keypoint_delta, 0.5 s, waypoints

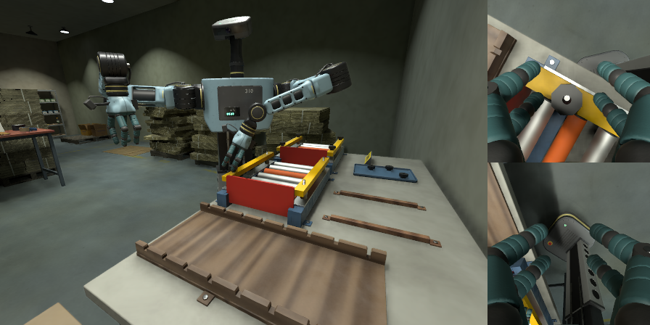R -379 119 690, 0 100 0, -78 0 63, 39, tips 19 -28 131, 19 28 131, -19 28 131, -19 -28 131. L -61 243 819, -49 87 1, 3 0 100, 54, tips 19 35 131, 19 -35 131, -19 -35 131, -19 35 131. Base. Camera 379, -1 28 96, 100 3 0

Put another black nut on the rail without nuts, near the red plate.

R500500500496500503503500497t500500500i500500500m500500500r500499500 L564463492490501465513501493t500493499i500508499m500508499r500492499
